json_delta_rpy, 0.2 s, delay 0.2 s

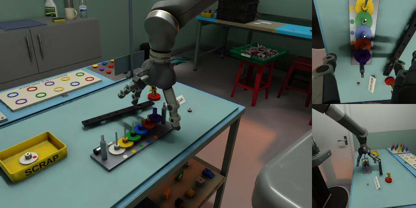R 565 47 91, 9 2 -100, 98 18 9, 152, tips 0 -90 177, 30 124 157, 0 89 179, -30 124 158. Base. Camera 34 471 493, 68 -55 -49, -62 -79 3

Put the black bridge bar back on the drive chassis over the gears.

{"arm": {"position": {"x": 0.0, "y": 0.0, "z": 4.2}, "rotation": {"roll": 0.0, "pitch": 0.0, "yaw": -0.2}, "grip": 0.89, "thumb": {"thumb_x": 0.0, "thumb_y": 10.1, "thumb_z": 0.6}, "middle": {"middle_x": 0.0, "middle_y": -10.6, "middle_z": 0.0}}}
